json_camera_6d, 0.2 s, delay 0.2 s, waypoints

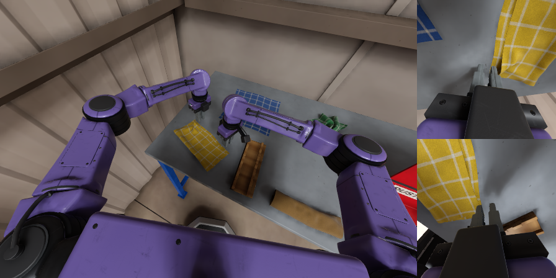R 82 13 666, -3 57 82, 76 -52 39, 14. L -42 -110 748, -3 57 82, -75 53 -39, 14. Base. Head 9 56. Camera 600, 0 -56 -83
{"right": {"position": [0.082, 0.013, 0.666], "rotation": [-0.655, -0.629, 0.419, 0.755, -0.525, 0.393], "gripper": 0.014}, "left": {"position": [-0.042, -0.110, 0.748], "rotation": [0.655, 0.632, -0.414, -0.755, 0.527, -0.391], "gripper": 0.014}, "base": [0.000, 0.000, 0.000], "head": [0.151, 0.978]}

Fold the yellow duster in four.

{"right": {"position": [0.082, 0.000, 0.647], "rotation": [-0.734, -0.563, 0.380, 0.679, -0.609, 0.410], "gripper": 0.013}, "left": {"position": [-0.049, -0.118, 0.725], "rotation": [0.729, 0.568, -0.382, -0.685, 0.605, -0.406], "gripper": 0.014}, "base": [0.000, 0.000, -0.001], "head": [0.151, 0.976]}
